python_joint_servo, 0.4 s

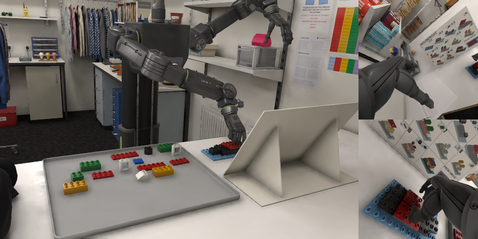R joints 77 4 -106 74 46 -71 97, 571 43 41, -5 1 -100, 98 -21 -5, 23, tips 14 15 91, 14 64 91, 5 36 62, -8 34 55, -18 33 50. L joints -17 124 36 108 103 -63 40, 499 299 424, 0 0 -100, -100 0 0, 81, tips 13 10 103, 18 -89 104, 3 -89 105, -11 -90 102, -24 -88 86. Torso joints 892. Base. Camera 1326 -808 471, -76 58 -29, 59 81 5
right.servo_j([1.351, 0.072, -1.848, 1.283, 0.797, -1.240, 1.690])
right.gripper.move(0.023)
right.move_thumb(0.014, 0.015, 0.091)
right.move_index(0.014, 0.064, 0.091)
right.move_middle(0.005, 0.036, 0.062)
right.move_ring(-0.008, 0.034, 0.055)
right.move_little(-0.018, 0.033, 0.050)
left.servo_j([-0.292, 2.161, 0.624, 1.889, 1.792, -1.101, 0.694])
left.gripper.move(0.081)
left.move_thumb(0.013, 0.010, 0.103)
left.move_index(0.018, -0.089, 0.104)
left.move_middle(0.003, -0.089, 0.105)
left.move_ring(-0.011, -0.090, 0.102)
left.move_little(-0.024, -0.088, 0.086)
torso.move(0.892)
base.move(0.000, 0.000, 0.000)

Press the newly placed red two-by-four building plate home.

right.servo_j([1.396, 0.188, -1.906, 1.410, 0.749, -0.986, 1.444])
right.gripper.move(0.014)
right.move_thumb(0.014, 0.019, 0.090)
right.move_index(0.014, 0.055, 0.091)
left.servo_j([-0.292, 2.165, 0.626, 1.886, 1.794, -1.102, 0.694])
torso.move(0.891)
